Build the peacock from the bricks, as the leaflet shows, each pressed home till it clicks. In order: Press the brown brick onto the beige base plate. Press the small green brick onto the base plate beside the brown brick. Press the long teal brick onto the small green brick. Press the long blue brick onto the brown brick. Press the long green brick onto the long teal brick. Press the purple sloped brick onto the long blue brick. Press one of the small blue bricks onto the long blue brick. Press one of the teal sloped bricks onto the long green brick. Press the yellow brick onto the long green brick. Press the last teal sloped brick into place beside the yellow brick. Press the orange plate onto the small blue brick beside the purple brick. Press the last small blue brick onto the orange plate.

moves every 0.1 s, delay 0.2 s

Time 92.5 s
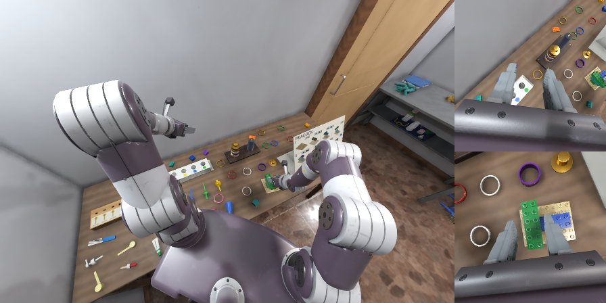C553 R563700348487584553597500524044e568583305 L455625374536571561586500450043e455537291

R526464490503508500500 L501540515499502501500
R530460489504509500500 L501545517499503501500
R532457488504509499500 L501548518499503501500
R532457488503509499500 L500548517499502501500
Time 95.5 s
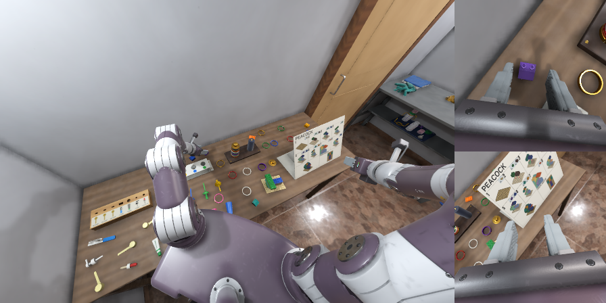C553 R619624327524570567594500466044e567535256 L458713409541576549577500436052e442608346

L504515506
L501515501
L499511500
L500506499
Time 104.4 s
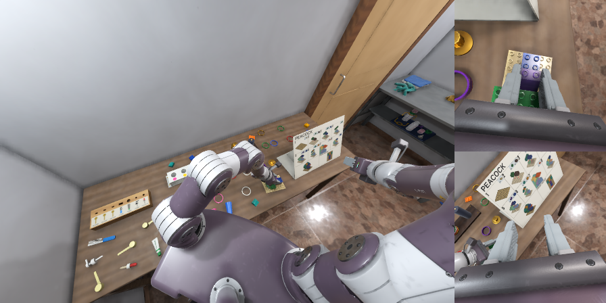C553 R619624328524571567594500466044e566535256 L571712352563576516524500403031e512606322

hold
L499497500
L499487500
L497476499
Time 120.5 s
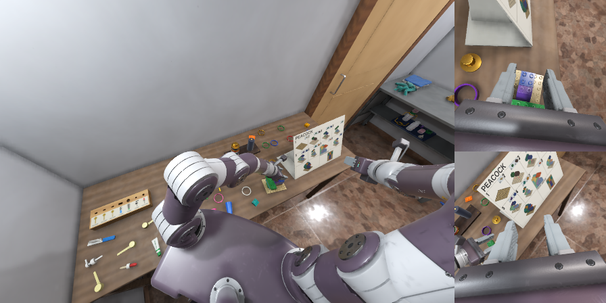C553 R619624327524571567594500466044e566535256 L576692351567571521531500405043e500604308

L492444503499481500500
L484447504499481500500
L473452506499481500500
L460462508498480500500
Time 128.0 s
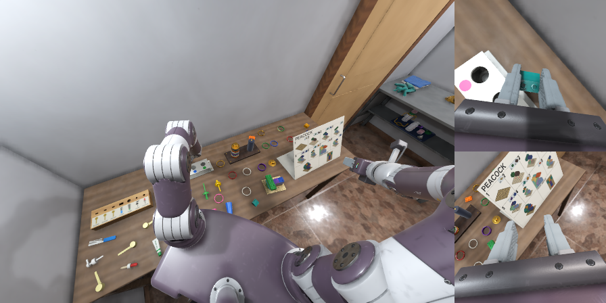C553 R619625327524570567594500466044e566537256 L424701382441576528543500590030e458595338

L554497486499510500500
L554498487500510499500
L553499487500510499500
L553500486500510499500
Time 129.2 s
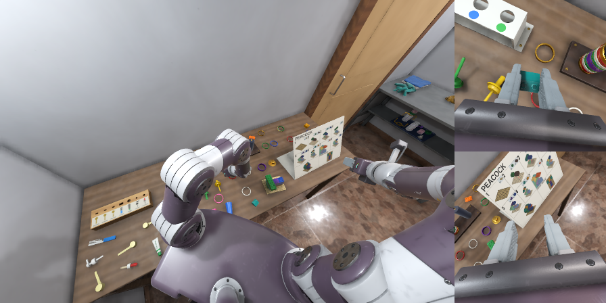C553 R619625327524570567594500466044e566537256 L493699365459576551578500563030e500590320

L554500486500510500500
L554499486500511499500
L554499486499511499500
L553499486499510499500
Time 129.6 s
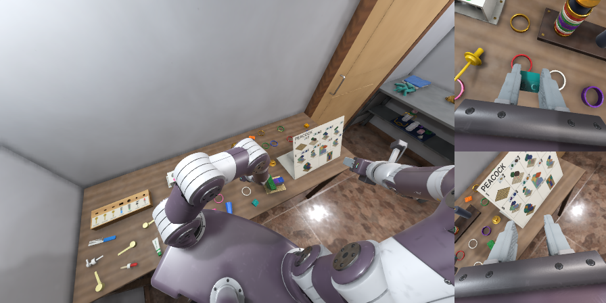C553 R619625327524570567594500466044e566537256 L517699360467576556586501550030e512591312

L554500486500510499500
L555500486500511499500
L554499486500511499500
L551499486500510499500
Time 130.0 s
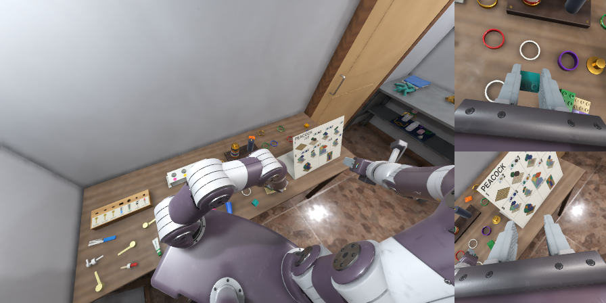C553 R619625328524570567594500466044e566537256 L540700354476576560593501537030e522595305

L541499489500508499500
L528499493500506499500
L515499496
hold
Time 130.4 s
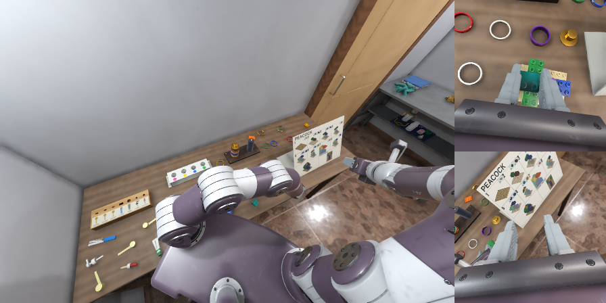C553 R619625328524570567594500466044e565537256 L558700349483576562597501526030e529600299

hold
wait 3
L498499500
hold
hold
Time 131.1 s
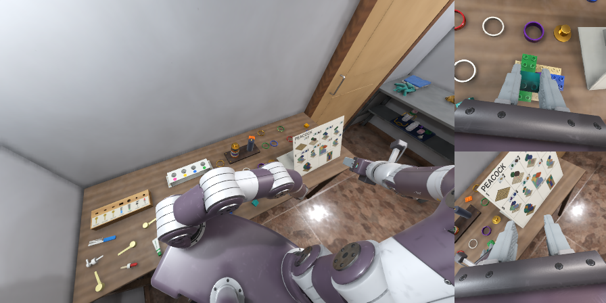C553 R619625328524570567594500466044e566537256 L562700349485577563597500523030e530601298

hold
L496503510
L493506520
L492508525500501500500
L493508523
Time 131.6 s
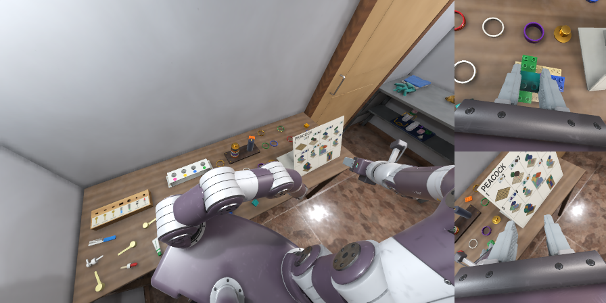C553 R619625328524570567594500466044e566537256 L562700350485577563597500523030e530601300

L495508513
L497507503
L499505499
L499503499
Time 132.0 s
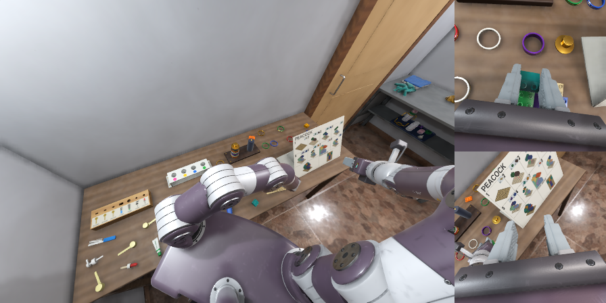C553 R619625327524570567594500466044e566537255 L559704359485577562597501523030e528605305

L499501500
hold
hold
L499499499
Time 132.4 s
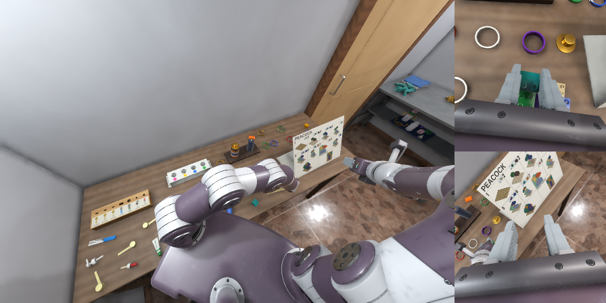C553 R619625328524570567594500466044e566537256 L559706359485577563597500522030e528607305

hold
hold
L499500499
hold
L500500499
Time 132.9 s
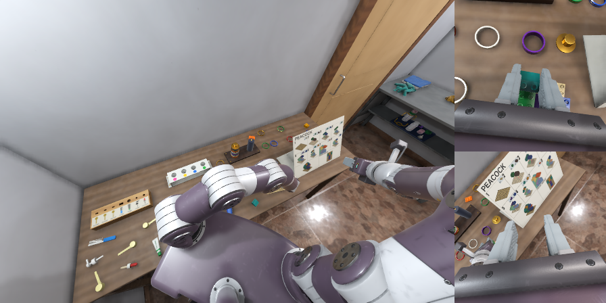C553 R619625328524570567594500466044e566537256 L559706359485577563597500522030e528607305

L500501499
L499503499
L498505499
L499506499
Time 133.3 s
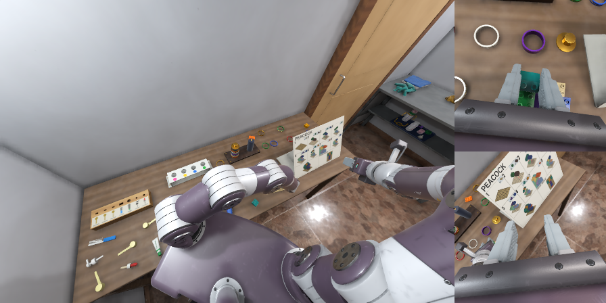C553 R619625328524570567594500466044e566537256 L560707359485577563597500522030e529608305

L499509498
L499510498
L499511498
hold
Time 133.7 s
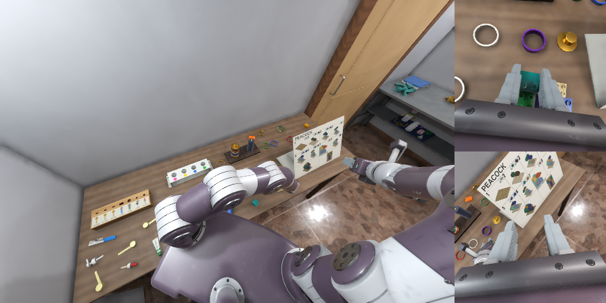C553 R619625328524570567594500466044e566537256 L560708359485576563597500523030e530610305

hold
hold
L498508499
L498504500
L498502500
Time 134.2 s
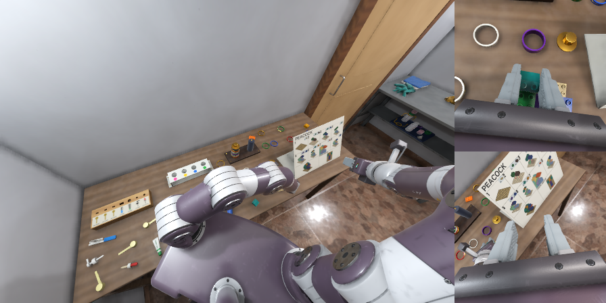C553 R619625328524570567594500466044e567537257 L561708360485576563597500523030e530610305

L498500500500500500513
hold
hold
hold
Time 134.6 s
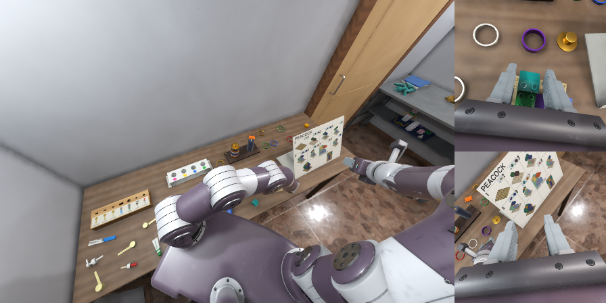C553 R619625328524570567594500466044e566537256 L560708359485576563597501523043e529610305

L499497499
L499487499
L499477499
L499473499
L497474501
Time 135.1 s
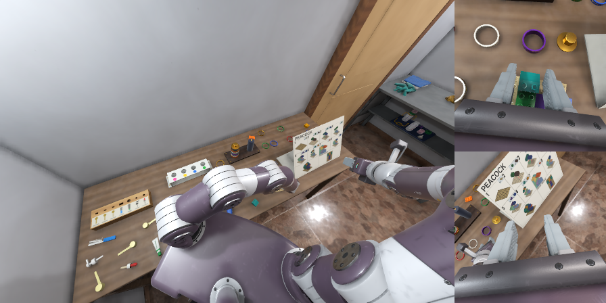C553 R619625328524570567594500466044e566536256 L559706359485576563597501523043e529608305

L492476511500504500500
L487477522500508500509
L482475531501511500500
L479472535502514499500
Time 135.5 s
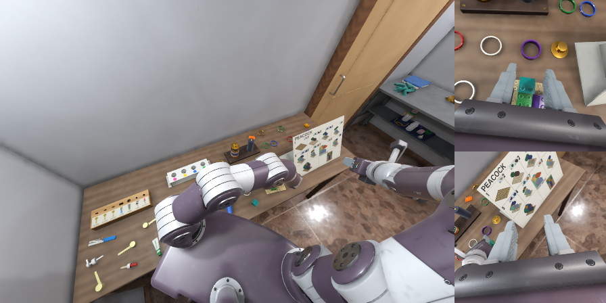C553 R619625328524570567594500466044e566537256 L559697360486576563598500521043e526597305

L478470536502514499500
L478469537501514500500
L478470536501514500500
L479470536502514500500
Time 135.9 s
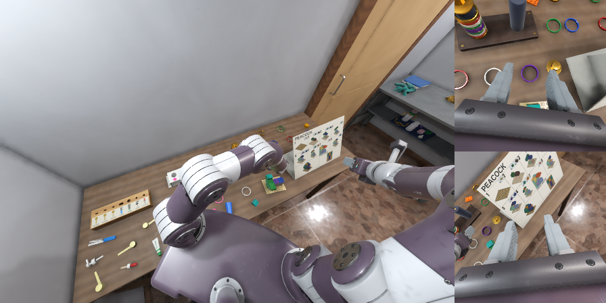C553 R619625328524570567594500466044e566537256 L551684375500575566600499501052e515586312

L478470536502514500500
L479471535502513500500
L483476527501511500500
L488483519501508499500
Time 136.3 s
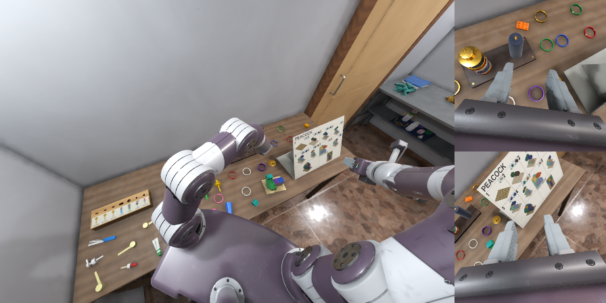C553 R619625327524570567594500466044e566537256 L542671392515574565598499479052e502577319

L494491509
hold
hold
hold
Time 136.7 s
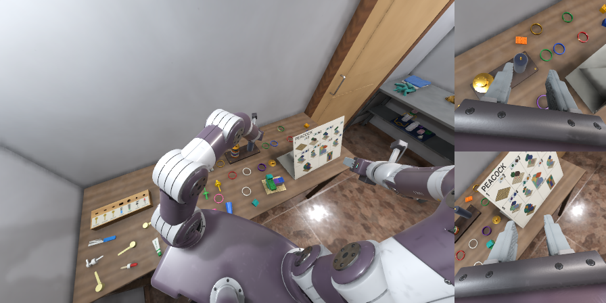C553 R619625327524570567594500466044e566537255 L538664400523574563594499467052e495573322

hold
B502498500
B507494500
B512489500
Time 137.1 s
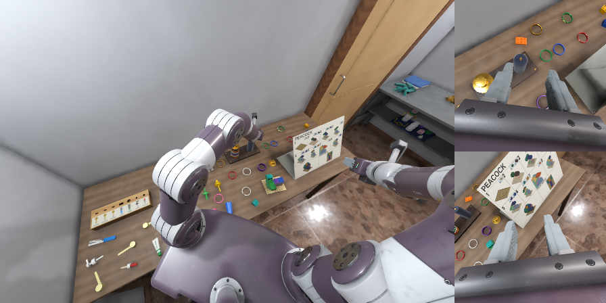C553 R619625327524570567594500466044e566537256 L537664400523574564595499467052e495573322

B516484500
B520479500
B524475500
B528472499
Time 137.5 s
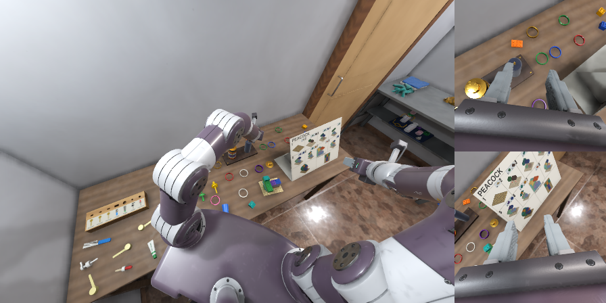C553 R619624328524570567594500466044e565537255 L538664401523573564595498467052e495573322

B532468499
B536464500
B540461500
B542459500
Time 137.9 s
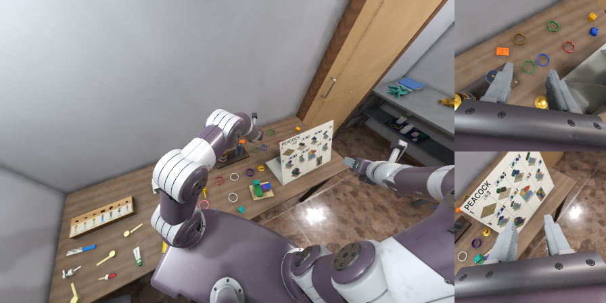C553 R619624328524570567594500466044e564537255 L538664401523573564595498467052e494573322

B545456500
B547454499
B549452499
B550450500
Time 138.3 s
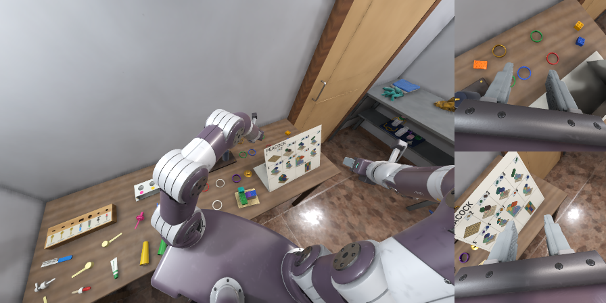C553 R619625328524570567594500466044e563537254 L538664401523574564595499468052e492573321

B551449500
B551449499
B552448499
B551449500
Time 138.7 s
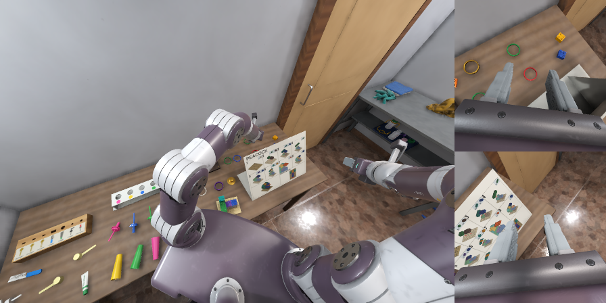C553 R619625328524571567594500466044e562537254 L537664400523574564595499468052e491573320

B551450500
B549452500
B548452499
B547454499
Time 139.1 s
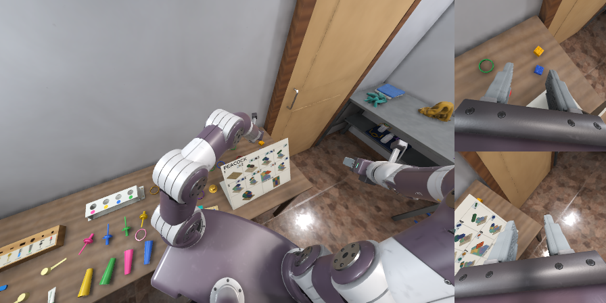C553 R619625327524571567594500466044e562537254 L537664400523574564595499468052e491573320

B544457500
B541459500
B538462500
B534466500
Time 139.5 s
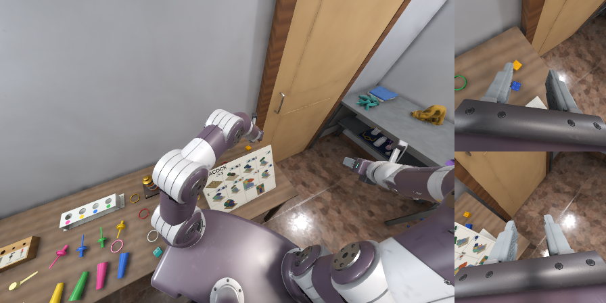C553 R619625327524571567594500466044e562536254 L537664400523574564595499468052e492573320

B530470500
B527473499
B523477499
B519482500
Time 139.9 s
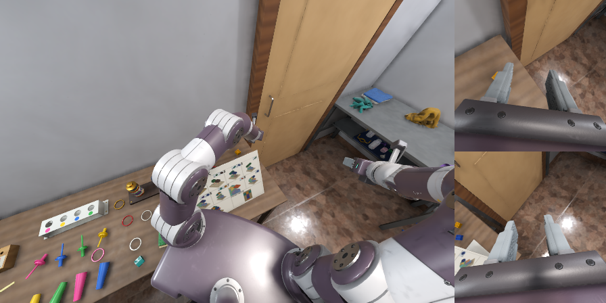C553 R618625327524571567594500466044e563536254 L537664400523574564595499468052e492573321

L498499499 B514486500
B509491500
B505495500
hold
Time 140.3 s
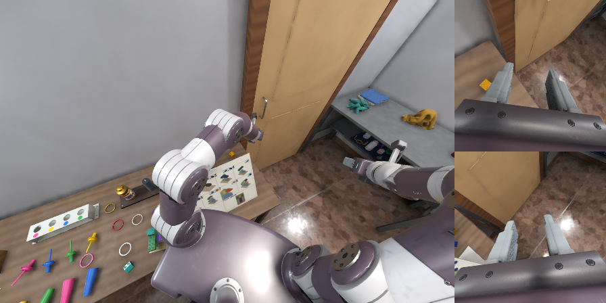C553 R618625327524571567594500466044e564536254 L537664400523574564595499468052e493573321

hold
hold
hold
L498502500500501500500
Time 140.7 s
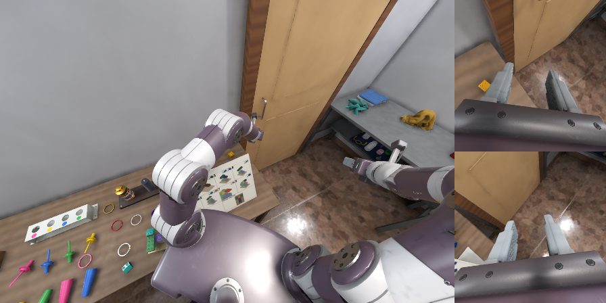C553 R619625327524570567594500466044e566536255 L537664400523574564595499468052e495573322

L490512501501504500500
L481523502501508500500
L473533503501511499500
L468539502501513500500
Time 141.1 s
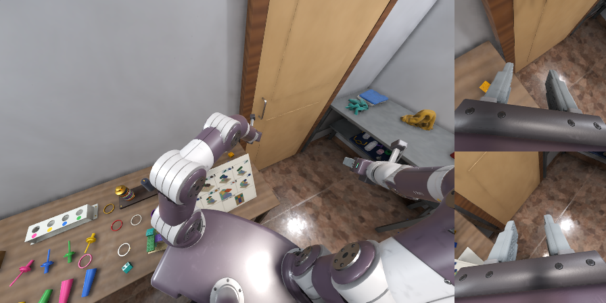C553 R619625327524571567594500466044e566537256 L535668401526573563593499464052e493576322

L469537500501513500500e472549491
Re499501499 L474532501501511500500e480533502
Re500499500 L476530503502511499500e484526509
Re501498501 L472535503502512500500e482527513
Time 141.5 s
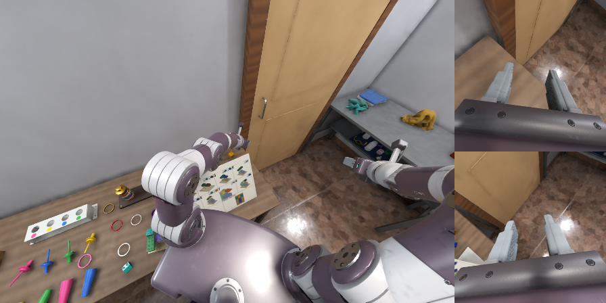C553 R619624327524570567594500466044e566536256 L523683402537573558585499447052e482596318

Re501498501 L468540503502513500500e481529519
L466542503502514500500e479529524
Re500500500 L467540502501514500500e479529525
Re500499500 L474532500501511500500e482524520
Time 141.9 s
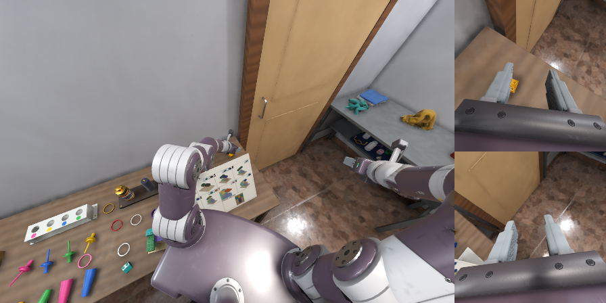C553 R619624327524570567594500466044e566536256 L512697403546572552576499435052e474608324

L482521499501507500500
L492510499
hold
hold
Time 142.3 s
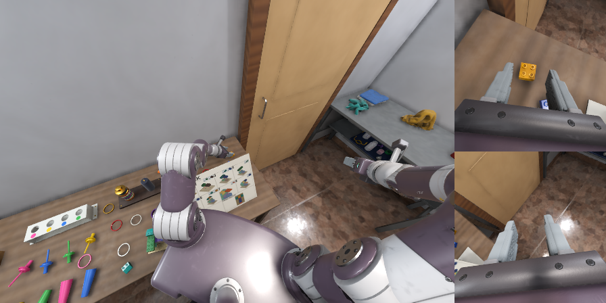C553 R619624327524570567594500466044e566536255 L501712404555571545563499423052e467618332

hold
hold
hold
hold
L500498500
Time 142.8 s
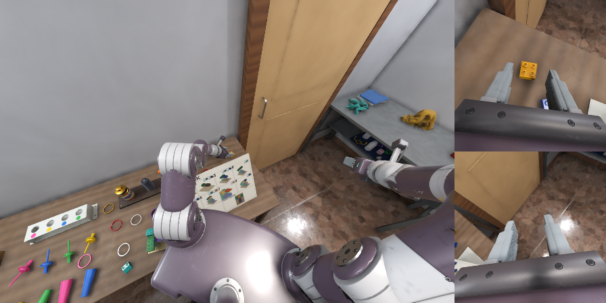C553 R619624327524570567594500466044e566536256 L501712404555571545563500423052e466619332

hold
L500499499
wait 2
L503503502
L509509506
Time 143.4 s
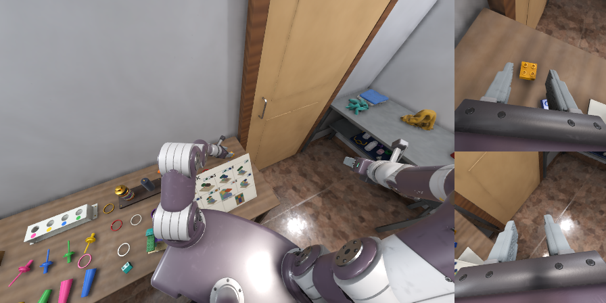C553 R619624327524570567594500466044e566536256 L501712404555571545563500423052e466619333

L513513509
Re500499500 L513513510e508515511
Re501499501 L509514507501500500500e506514509
L503515502
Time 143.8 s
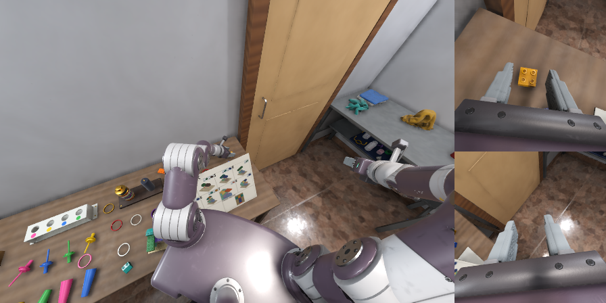C553 R619624327524570567594500466044e566536256 L505717407555571545563500423052e468623335

L500513499
L499508499
L499504499
hold
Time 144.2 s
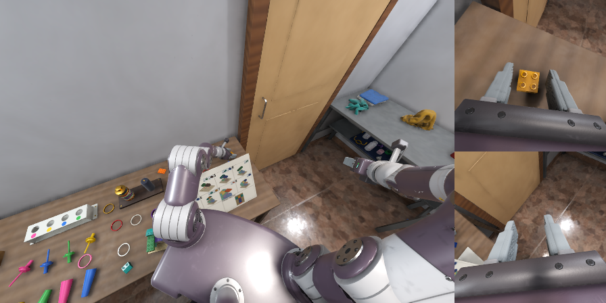C553 R619624327524570567594500466044e566536256 L507723408555571545563500423052e470629337

hold
L500499499500500500460
L500499499500500500460
L500499499500500500465
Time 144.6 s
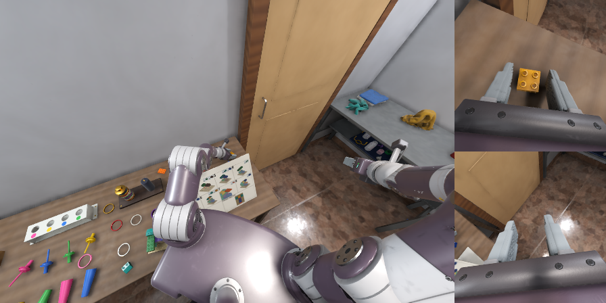C553 R619624327524570567594500466044e566536256 L507724408555571545563500423052e469631337

hold
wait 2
L499484499
L498469496
L496460487
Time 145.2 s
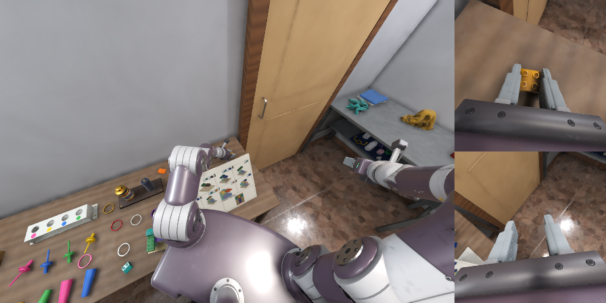C553 R619624327524570567594500466044e566536256 L507723408555571545563500423031e470631337

L493458478
L490459472
L489461468
L488464466e493454481
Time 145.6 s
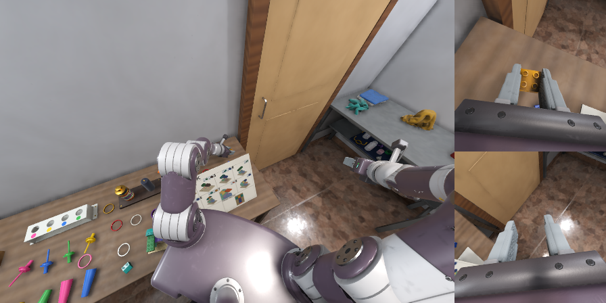C553 R619624327524571567594500466044e566536256 L505707402554570546564501423031e468615333

Re500501499 L488467466e494454486
L491474473e495463489
L494482480e497476492
Re499501499 L497489490e498486497
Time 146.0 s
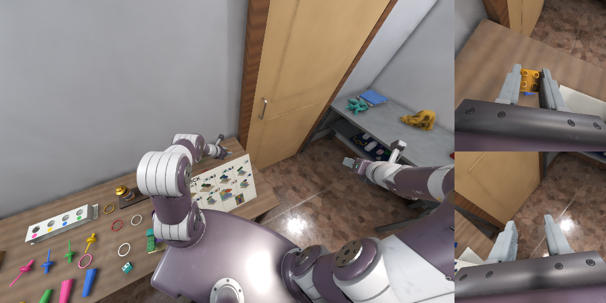C553 R619625327524570567594500466044e567536256 L500694390554570546564501423031e465596324

hold
hold
L499499499
hold
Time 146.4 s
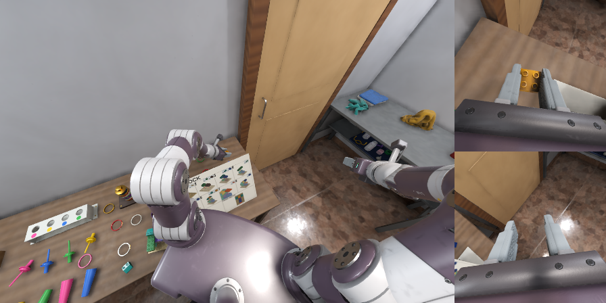C553 R619624328524570567594500466044e566536256 L499688385555571545563500423031e465589322

B500500503
B499500509
B499501517
B498501523
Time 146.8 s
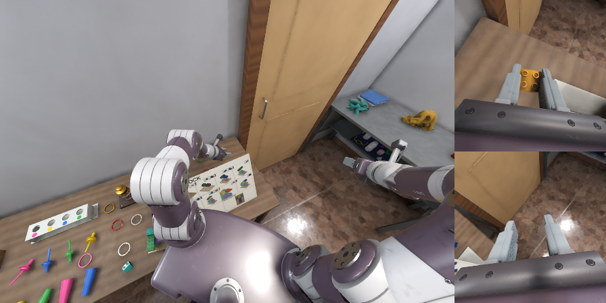C553 R619624327524570567594500466044e566536255 L498689385555571545563500423031e465589322

B498502529
B498502536
B497502542
B496502548
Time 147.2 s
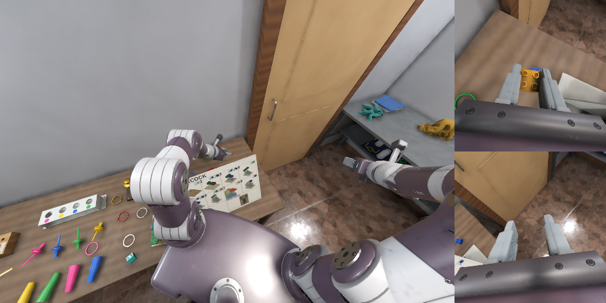C553 R619624327524570567594500466044e566536255 L498689385555571545563500423031e466589322

B496503554
B496503559
B495503563
B495503568
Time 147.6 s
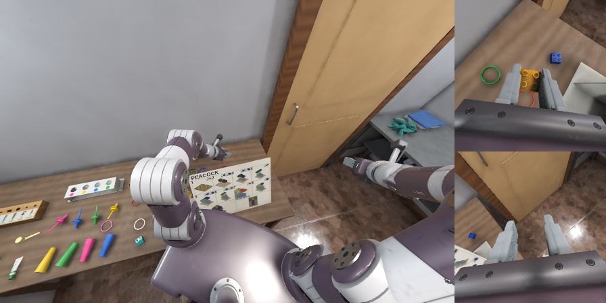C553 R619624327524570567594500466044e566536254 L498689385555571545563500423031e466589323

B495503572
B495503576
L500499499 B494503578
B494504579
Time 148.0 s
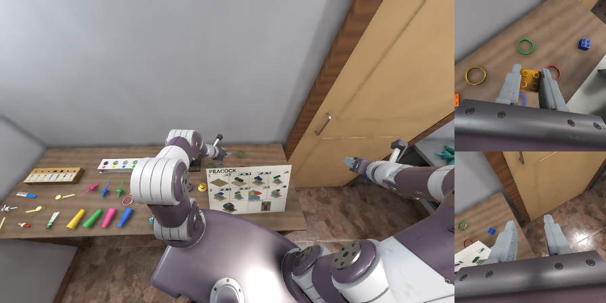C553 R619625327524571567594500466044e567536254 L498689385555571545563500423031e467589323

B494504582
B494504584
B494503584
B494503584
